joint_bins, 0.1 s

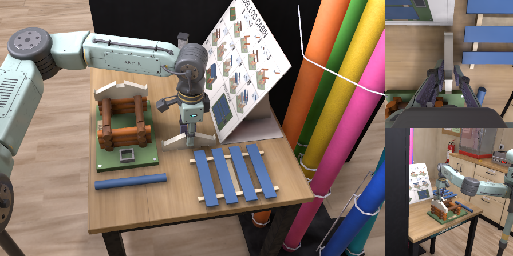R joints -87 100 87 101 -101 -90 -20, 637 293 45, 0 -1 -100, 10 -99 1, 22. Torso joints 618. Base. Camera 569 -360 773, 8 68 -73, 100 -8 3

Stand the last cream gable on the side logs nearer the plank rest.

128 128 128 128 128 128 128 1 128 128 128 128
